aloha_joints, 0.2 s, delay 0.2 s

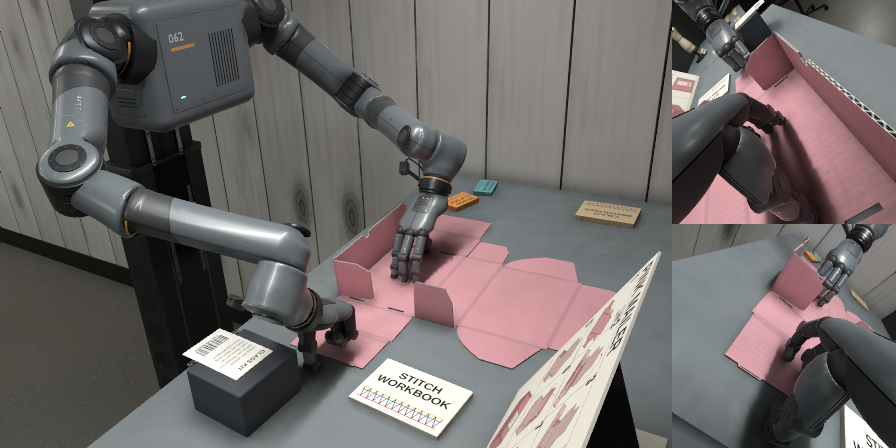R joints 38 50 -49 71 109 -65 -85, 554 -232 2, 1 9 -100, -3 100 9, 27, tips 17 16 108, 27 76 109, 6 44 75, -13 40 67. L joints 32 33 -42 86 76 -65 -55, 541 76 16, 0 -2 -100, -3 100 -2, 96, tips 17 11 122, 29 -106 123, 6 -107 124, -18 -107 121. Torso joints 693. Base. Camera 1089 -875 627, -55 72 -43, 81 58 -8
[0.559, 0.582, -0.727, 1.506, 1.331, -1.138, -0.955, 1.00, 0.017, 0.011, 0.122, 0.029, -0.106, 0.123, 0.006, -0.107, 0.124, -0.018, -0.107, 0.121, 0.670, 0.870, -0.853, 1.240, 1.895, -1.139, -1.480, 0.28, 0.017, 0.016, 0.108, 0.027, 0.076, 0.109, 0.006, 0.044, 0.075, -0.013, 0.040, 0.067, 0.693, 0.000, 0.000, 0.000]

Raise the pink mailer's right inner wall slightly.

[0.577, 0.554, -0.762, 1.446, 1.305, -1.137, -0.944, 1.00, 0.017, 0.007, 0.122, 0.029, -0.106, 0.123, 0.006, -0.111, 0.126, -0.018, -0.107, 0.121, 0.680, 0.848, -0.857, 1.224, 1.888, -1.138, -1.473, 0.29, 0.017, 0.016, 0.108, 0.027, 0.076, 0.109, 0.006, 0.044, 0.075, -0.013, 0.040, 0.067, 0.692, 0.000, 0.000, 0.000]
